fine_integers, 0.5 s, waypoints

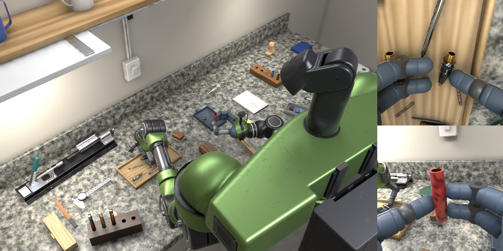R 609 -195 162, 89 46 0, 46 -89 0, 9, tips 0 -13 129, 12 13 130, -12 13 130. L 701 67 7, 0 0 -100, 100 10 0, 16, tips 0 17 130, 12 -15 131, -12 -15 131. Base. Camera -263 502 1206, 60 -40 -70, -56 -83 -1
60870,-19542,16181,-19528,-4695,-19593,897,0,-1320,12902,1152,1293,13044,-1151,1281,13039,70074,6709,711,-21085,-23247,11,1551,0,1743,12954,1152,-1511,13054,-1151,-1526,13064,0,0,0

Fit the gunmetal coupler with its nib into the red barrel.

60869,-19553,16183,-19530,-4694,-19591,0,0,-951,12709,1151,1009,12916,-1151,1004,12919,70102,6705,436,-21078,-23244,26,1511,0,1671,12956,1151,-1541,13070,-1151,-1571,13083,0,9,3
